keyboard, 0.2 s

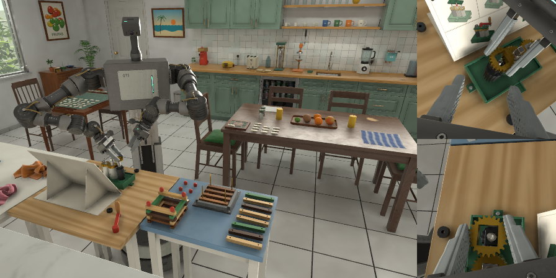R -500 714 1382, 61 79 -5, -10 1 -100, 42. L -427 657 1394, -54 79 -29, -46 0 89, 54. Base. Camera 880, 0 40 92, 100 1 0

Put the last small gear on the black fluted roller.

R> a1 f17 x10
